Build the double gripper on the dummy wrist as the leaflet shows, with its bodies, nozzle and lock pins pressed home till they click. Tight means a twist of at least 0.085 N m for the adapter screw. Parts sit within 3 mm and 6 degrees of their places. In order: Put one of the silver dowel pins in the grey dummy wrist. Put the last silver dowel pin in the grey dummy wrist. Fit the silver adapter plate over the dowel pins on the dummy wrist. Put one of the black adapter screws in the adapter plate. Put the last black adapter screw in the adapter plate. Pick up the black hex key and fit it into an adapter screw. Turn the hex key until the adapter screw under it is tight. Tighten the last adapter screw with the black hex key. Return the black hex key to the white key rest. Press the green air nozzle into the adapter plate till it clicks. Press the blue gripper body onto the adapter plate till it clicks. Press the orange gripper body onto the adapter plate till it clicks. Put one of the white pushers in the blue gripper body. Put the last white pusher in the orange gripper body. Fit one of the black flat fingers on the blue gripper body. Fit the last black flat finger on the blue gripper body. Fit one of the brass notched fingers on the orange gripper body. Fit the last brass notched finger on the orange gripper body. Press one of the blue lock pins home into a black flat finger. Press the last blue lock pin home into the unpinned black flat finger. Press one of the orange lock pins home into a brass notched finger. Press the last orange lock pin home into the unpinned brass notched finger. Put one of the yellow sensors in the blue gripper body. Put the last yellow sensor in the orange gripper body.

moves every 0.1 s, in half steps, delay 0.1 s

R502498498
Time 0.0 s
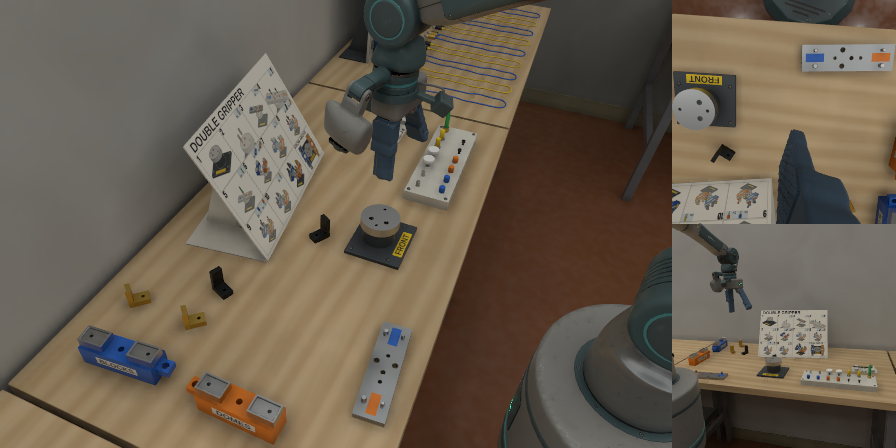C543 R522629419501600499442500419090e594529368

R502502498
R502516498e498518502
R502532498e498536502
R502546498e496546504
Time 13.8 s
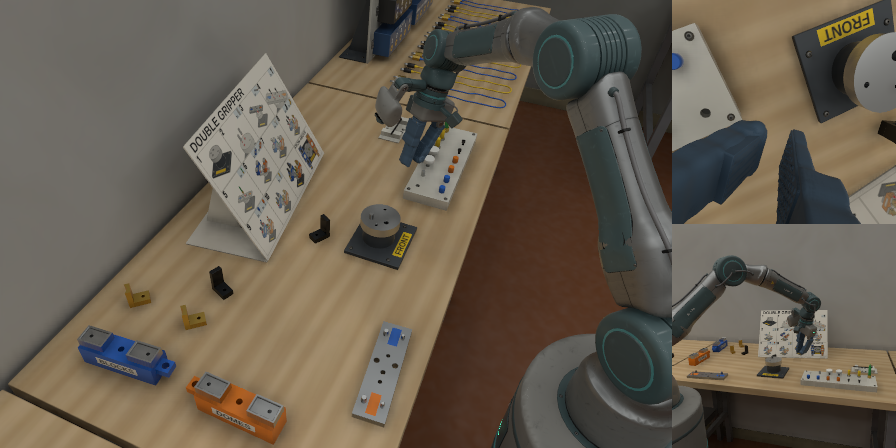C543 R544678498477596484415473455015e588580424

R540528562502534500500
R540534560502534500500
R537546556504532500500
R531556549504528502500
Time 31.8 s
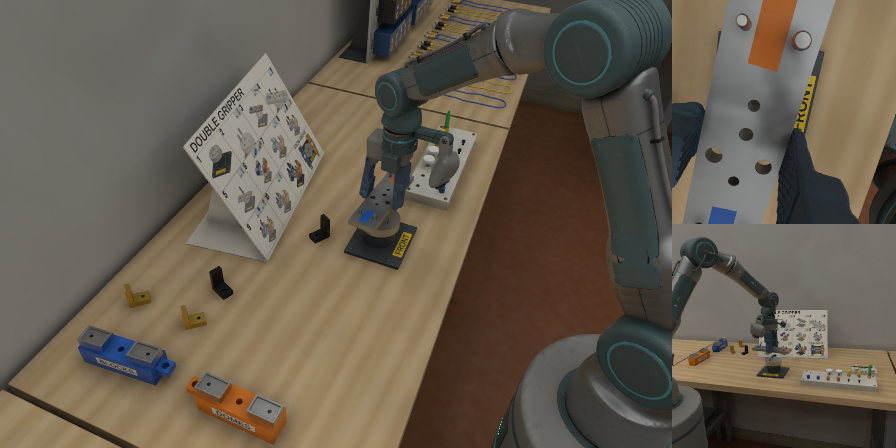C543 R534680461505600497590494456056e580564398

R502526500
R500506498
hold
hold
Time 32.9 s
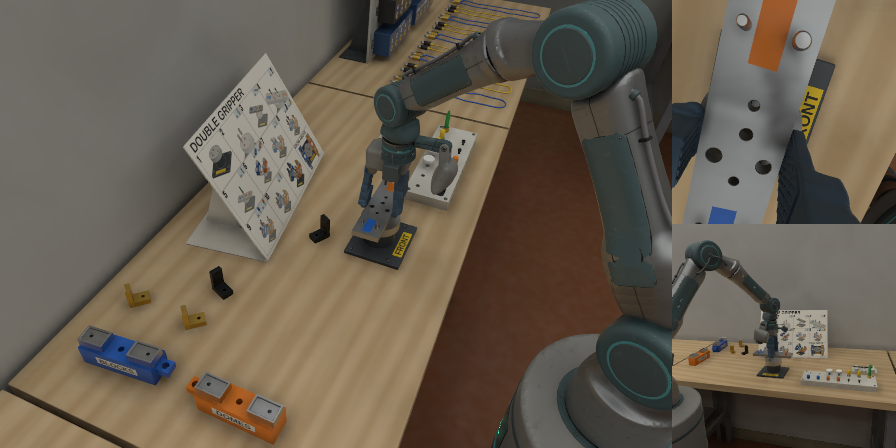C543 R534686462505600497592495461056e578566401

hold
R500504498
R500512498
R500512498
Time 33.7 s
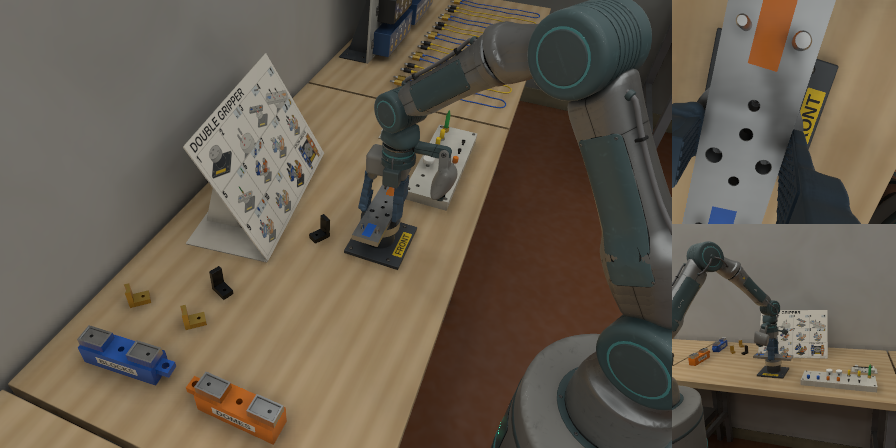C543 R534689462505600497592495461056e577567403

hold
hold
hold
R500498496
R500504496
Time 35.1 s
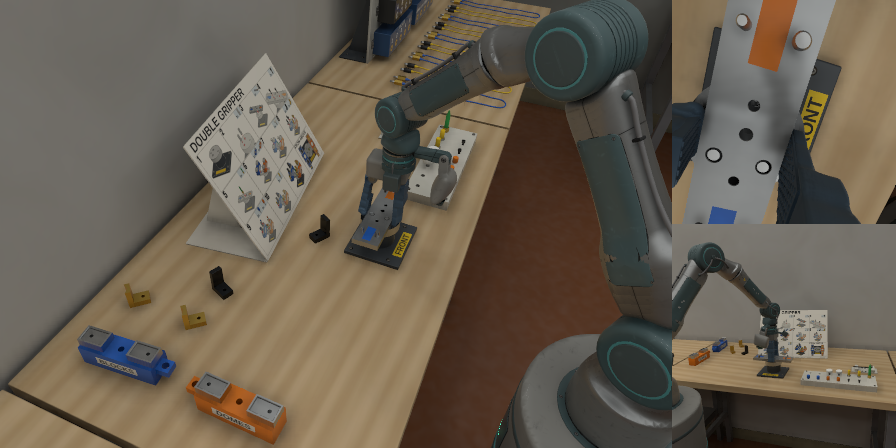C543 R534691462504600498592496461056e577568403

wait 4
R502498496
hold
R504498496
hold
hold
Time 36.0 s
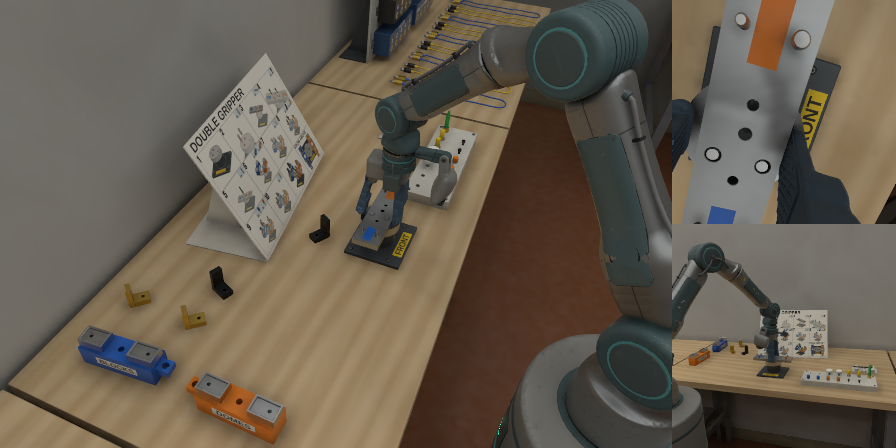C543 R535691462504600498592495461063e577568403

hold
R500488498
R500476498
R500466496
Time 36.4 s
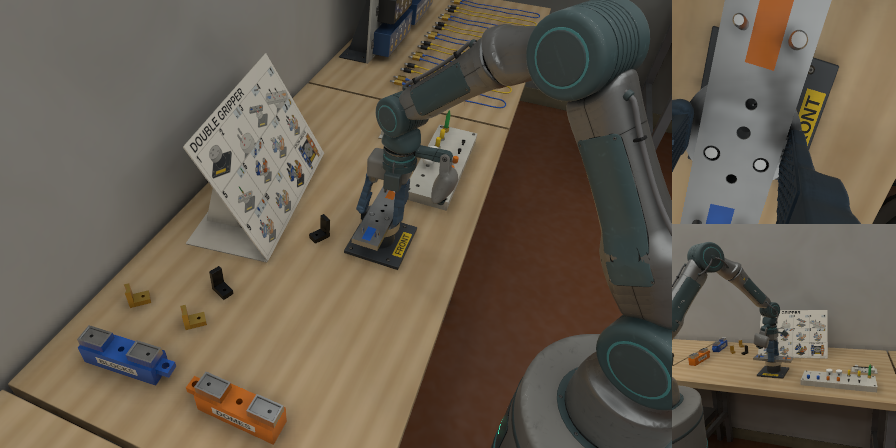C543 R535690462504600498592495461063e577568403

R502460498500502500500
R507444511502512502500
R516432524502528502500
R526438541502546504500
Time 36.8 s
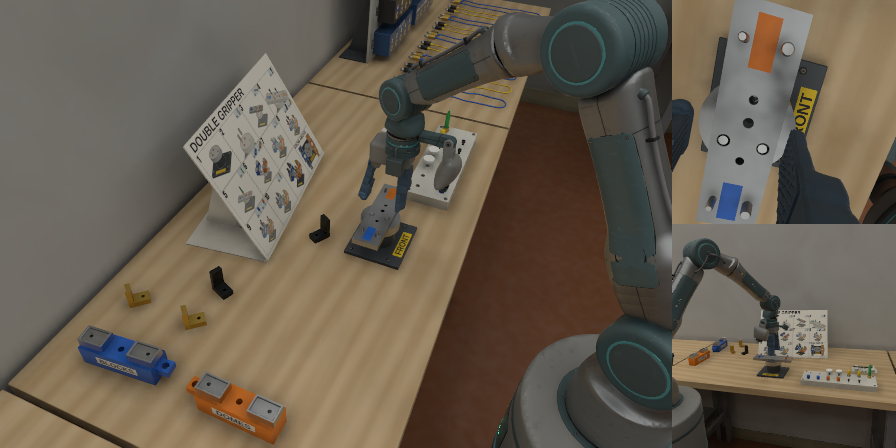C543 R536681464503600498590496456063e580565400

R534456558504562504500
R540474566503570506500
R540482564501572506500
R540490564501572506500
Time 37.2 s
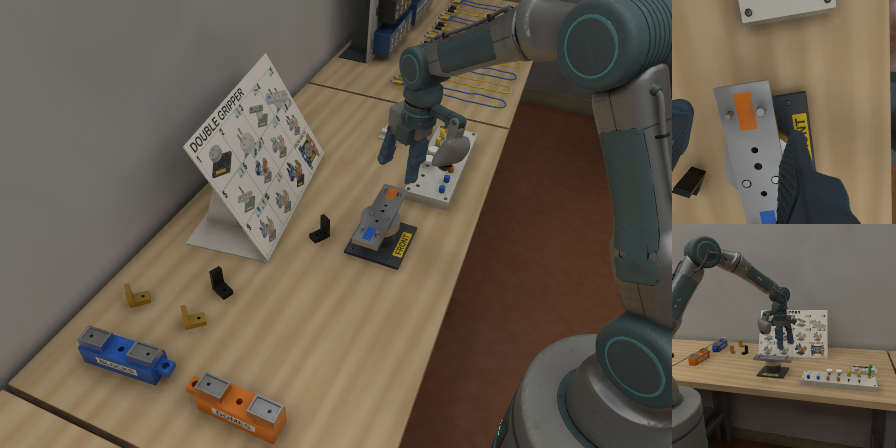C543 R543673476499600499561500421063e585564402

R538496564501570506500
R540500564501570508500
R540502562501570508500
R540502562499570508500
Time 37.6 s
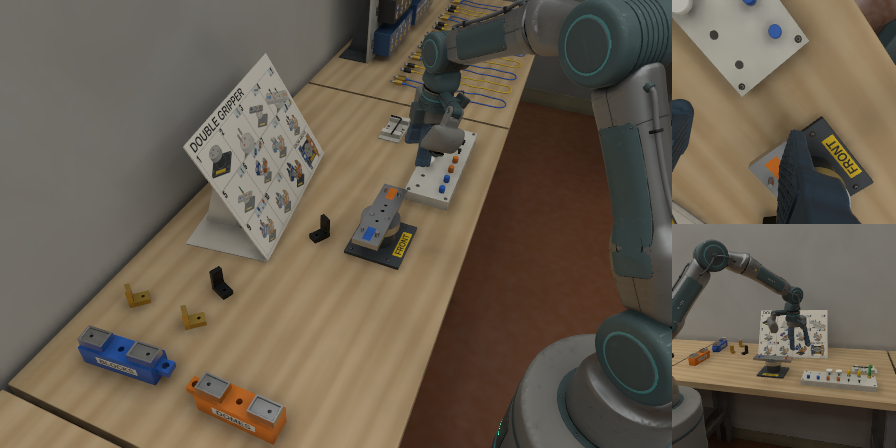C543 R551672490494600501514502401063e589567409

R538506562499570508500
R540508564497570510500
R540508564497570510500
R540510564497570510500
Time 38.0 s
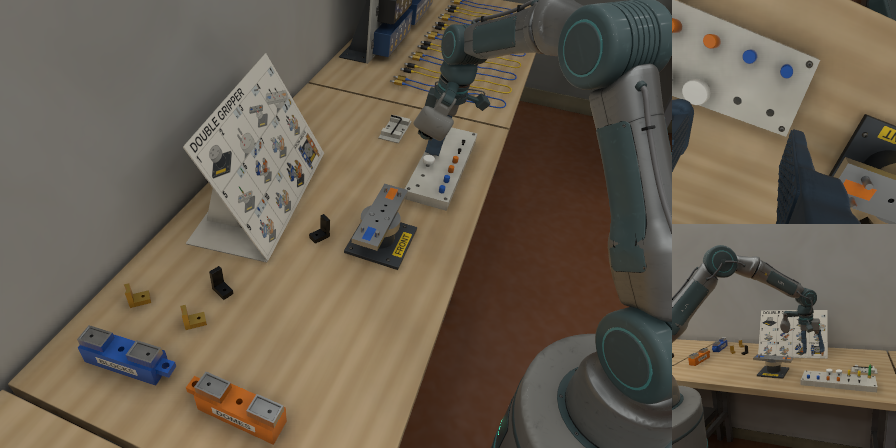C543 R559674504489599503463498407063e593572417

R538512564495570510500
R538512564495570512500
R540514564495570512500
R540514562493570511500
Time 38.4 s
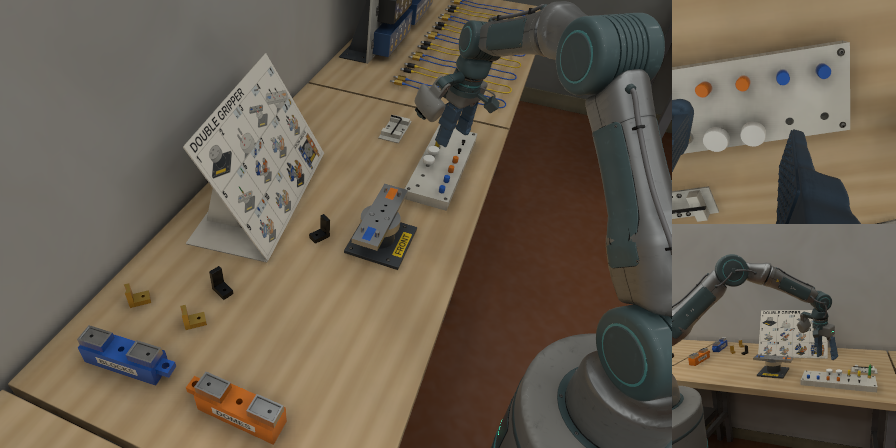C543 R568678520483598505419489443063e598582428

R540516562491570511500
R540518564491570511500
R540520564491568511500
R538520564491568513500
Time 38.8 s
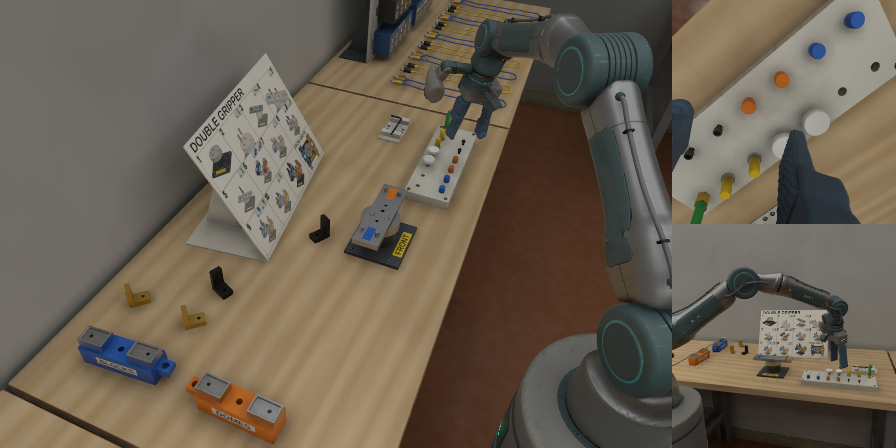C543 R576682534479598507403480491063e603593438

R538520562491566513500
R533520554491558511500
R526518541493546509500
R514510519495526506500
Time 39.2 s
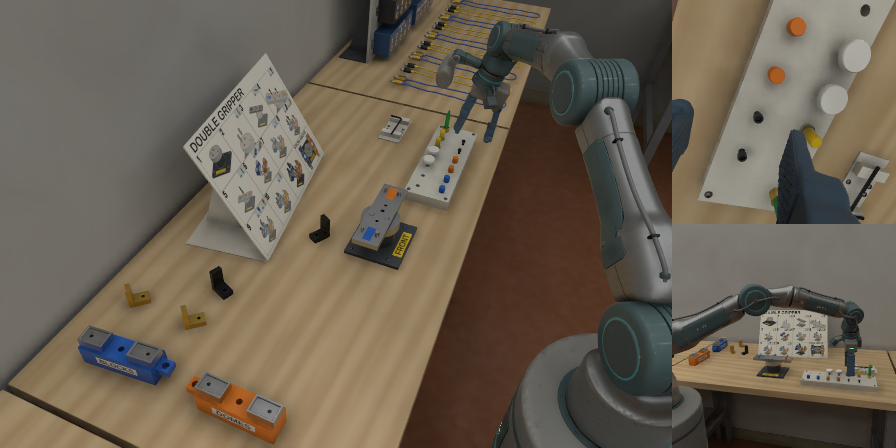C543 R582686545475596509408473530063e606604445

hold
R500496496
hold
R500498496502500500460
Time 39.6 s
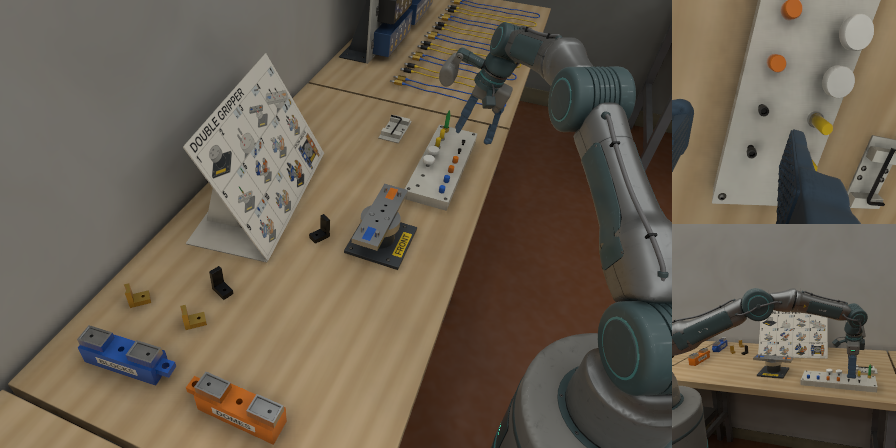C543 R583687547474596509411473537063e607608447

R497502490502500500460
R494506481502500500460
R494514483502500500460
R497518490500500500478
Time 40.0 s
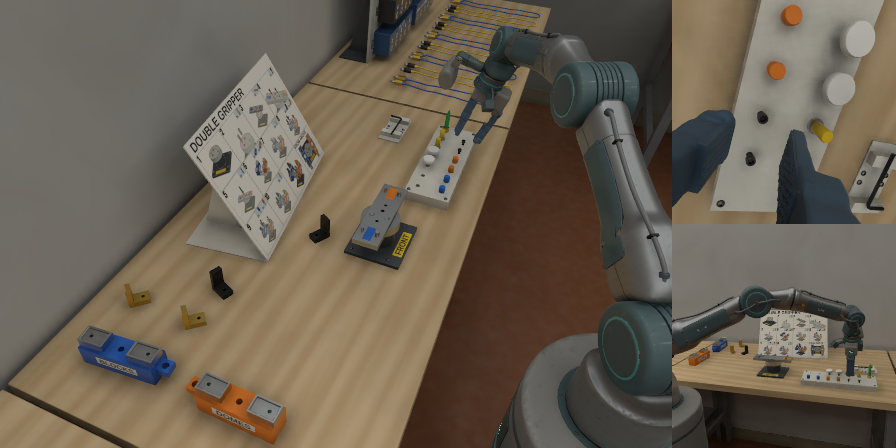C543 R582689544474596510411472537019e607605445

R500528496
R500534498
R500536496
R501532494
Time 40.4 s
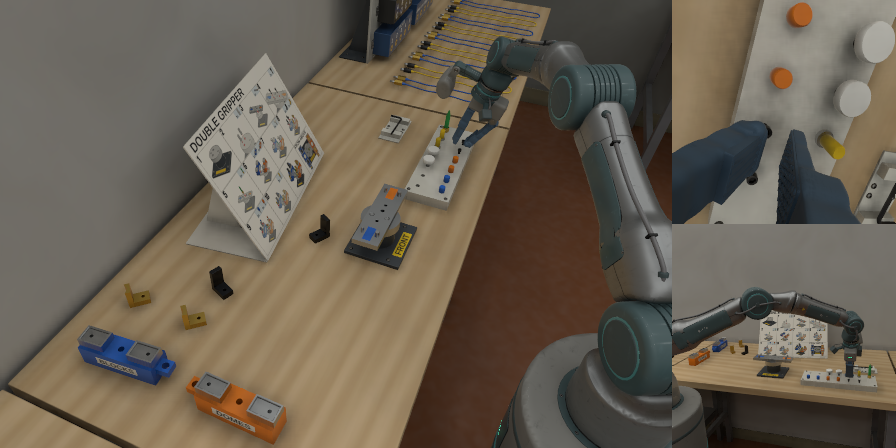C543 R582697544474596510411472537014e607608446

R502526496
R502518498
R502512498
R500506496
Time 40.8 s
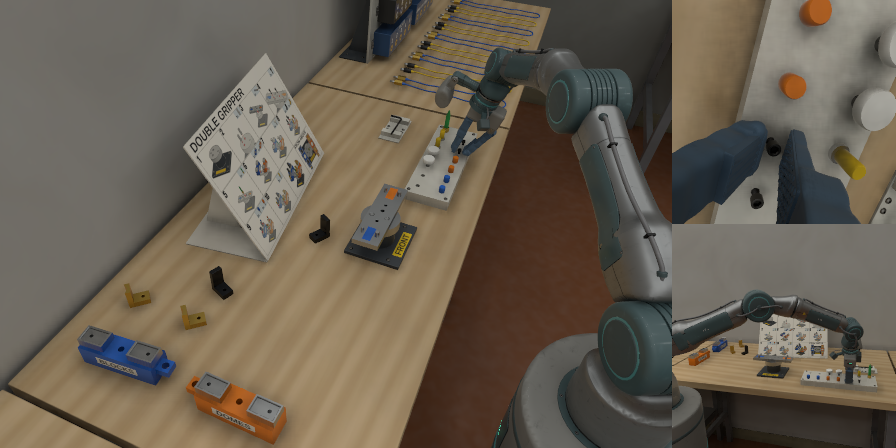C543 R582701544474596510411472537014e607610447

R500504496
R500502496
hold
hold
R500500496500500498486
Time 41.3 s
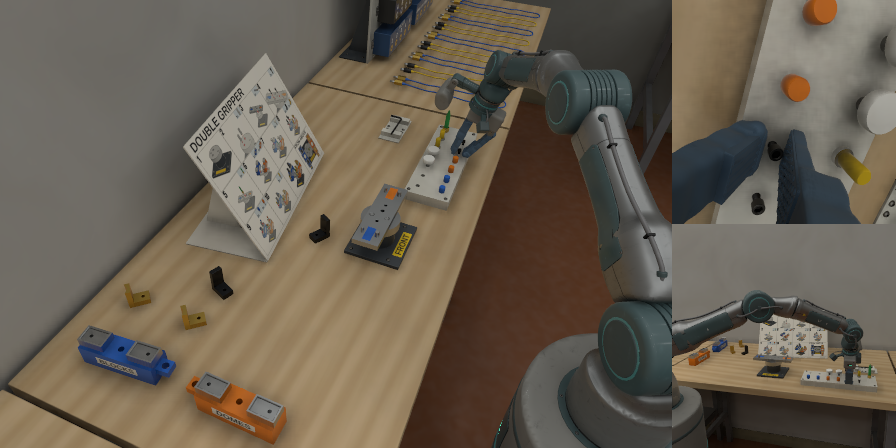C543 R582702544474596510411472537014e607610447

hold
hold
hold
hold
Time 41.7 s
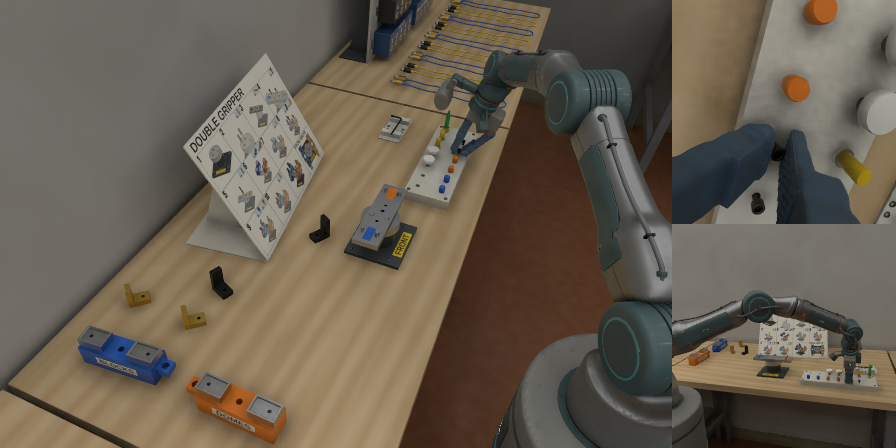C543 R582702544475596510411473537008e607610447

hold
hold
hold
R500482496
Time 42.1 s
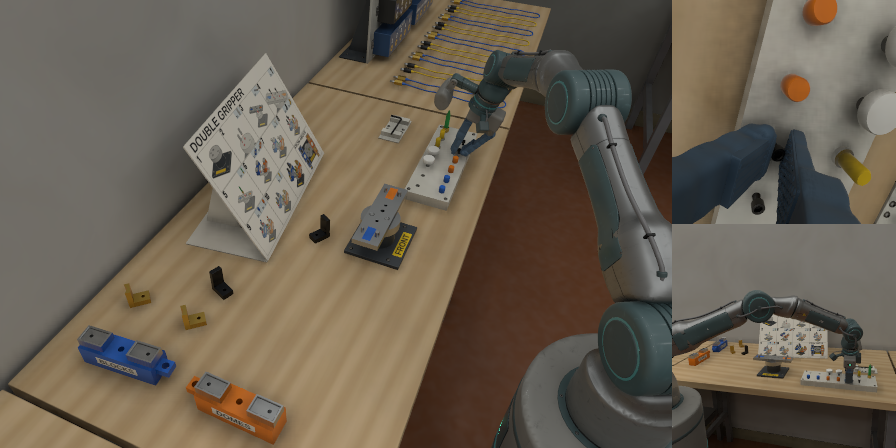C543 R582702544475596510411473537008e607610447

R499462494
R493436485500500502500
R485422472
R469418453
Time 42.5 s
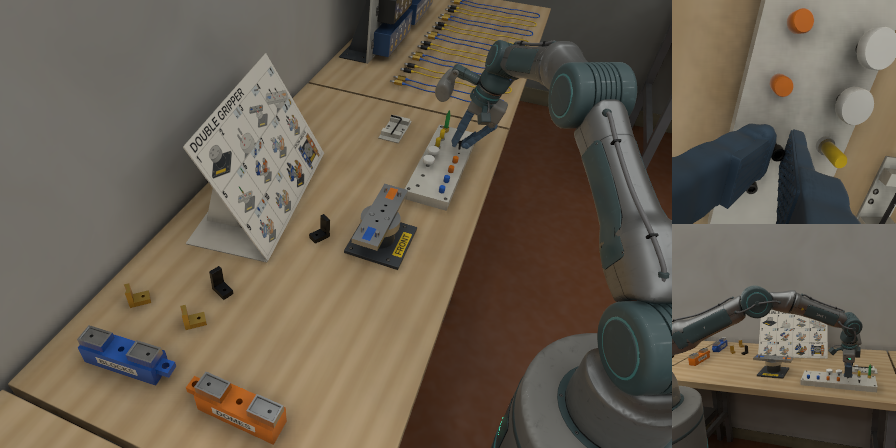C543 R581694543474596510411472537008e607606446

R454420433
R446428420500500502500
R442438414
R440450412500500502500
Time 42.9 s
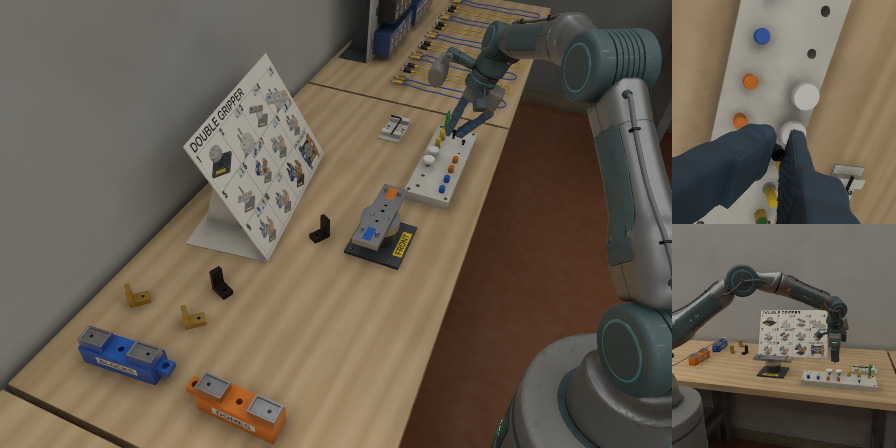C543 R570677527473596511412471537008e602584431

R439456409
R437460407500498502500
R435464405
R435470405500500502500
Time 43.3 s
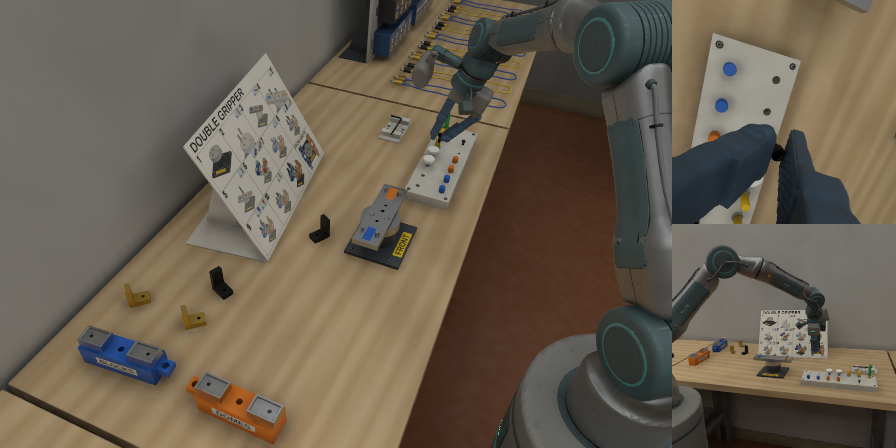C543 R559670510472595512412470536008e599573420

R433476405
R433482403500500502500
R433486403500500504500
R433492403
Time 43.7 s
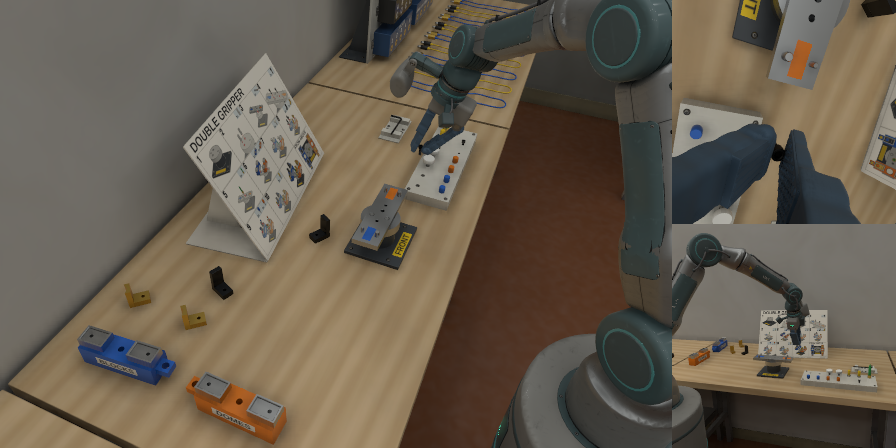C543 R545666491472595512412469537008e595563405

R433500403
R433512403500498502500
R437524407
R446544418500500504500
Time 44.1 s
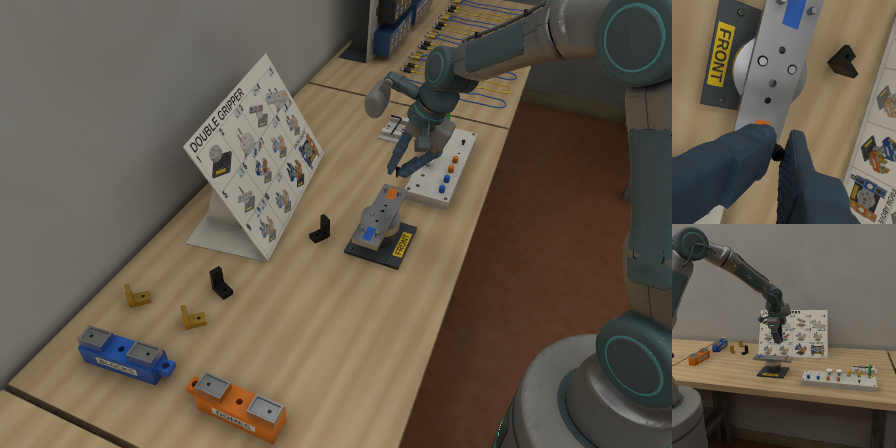C543 R529669469470595513413468536008e591557391

R454560433
R474564459
R490554481
R501530494
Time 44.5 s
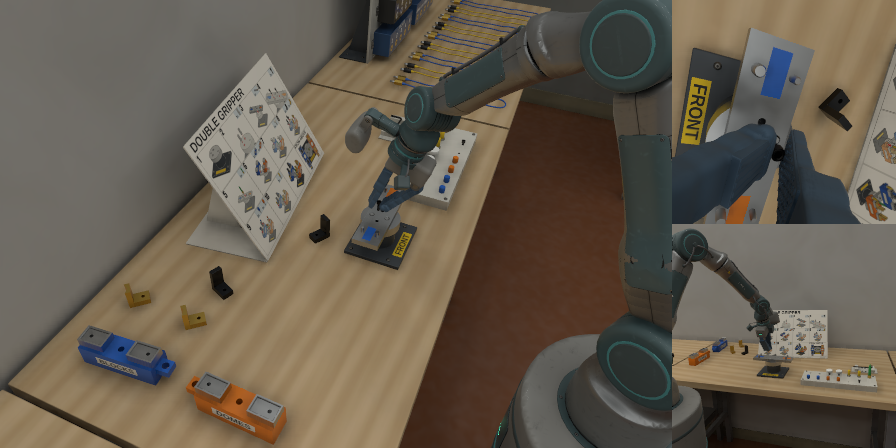C543 R523680459469594512413467537008e587558391

hold
R502498498
hold
hold
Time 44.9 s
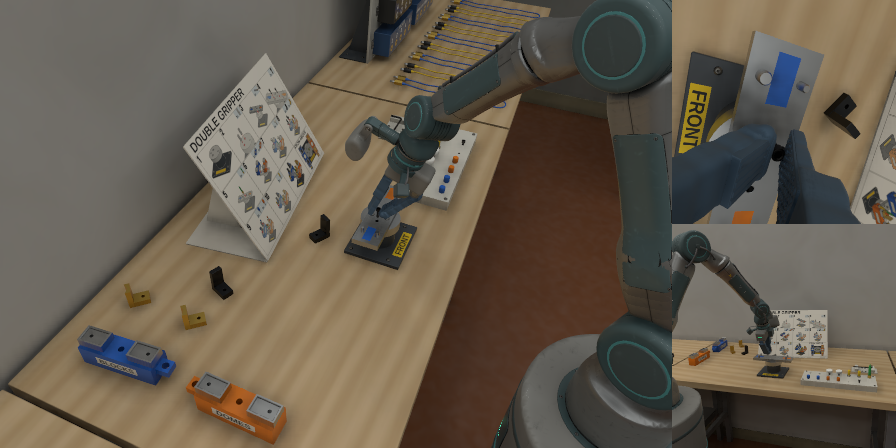C543 R523683459469594512413467537008e585559393

hold
R500504498
R500510498502498500500
R500512498
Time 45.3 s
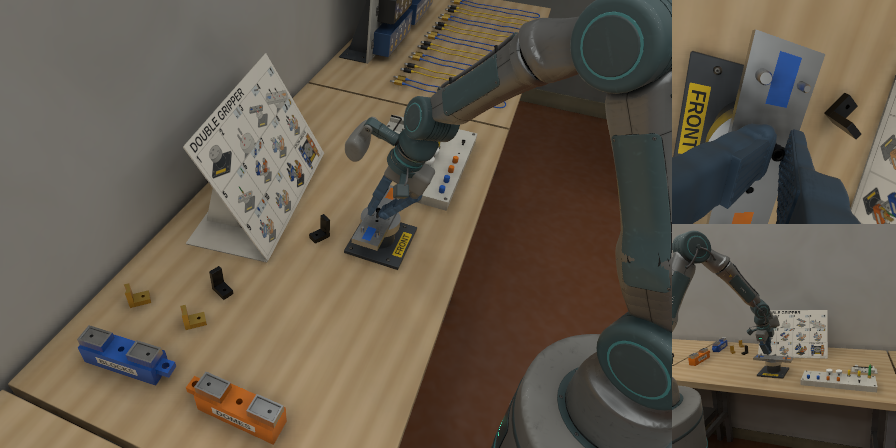C543 R523684459469594512413467536008e585560393

R500508498
R500506498
R500504498
R500502498
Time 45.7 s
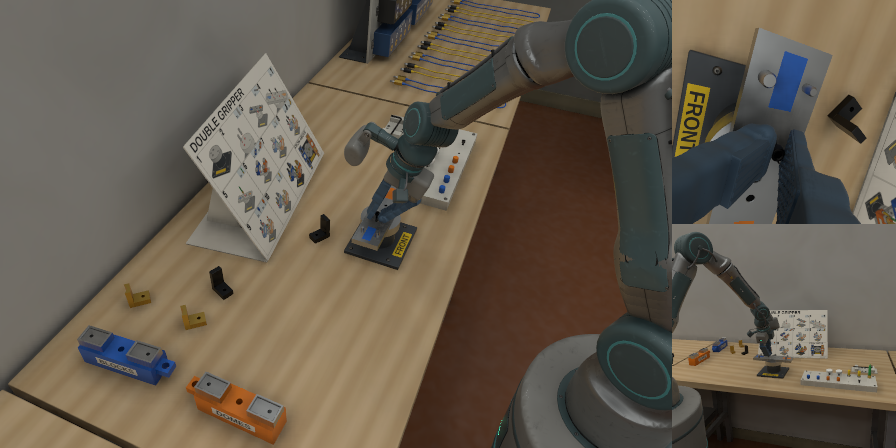C543 R523686459469594512413466536008e584561395

hold
hold
hold
R500504498
R500508498
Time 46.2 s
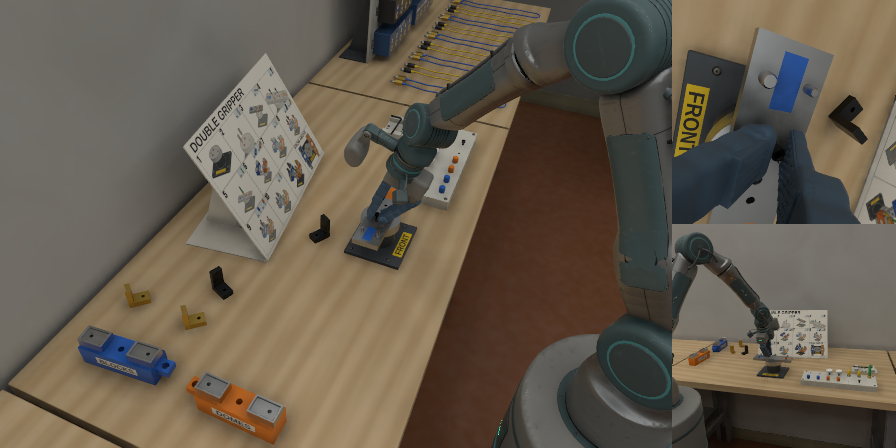C543 R523687459469594512413466536008e584561395

R500508498
hold
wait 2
R502496496500500500510
R500496496500500500506
